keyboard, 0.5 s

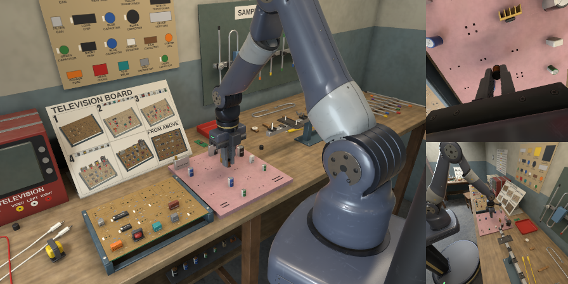R 30 508 817, 0 100 0, 82 0 57, 14. Base. Camera 564, -2 47 88, 100 4 0

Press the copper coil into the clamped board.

> a68 r11 s87 x14
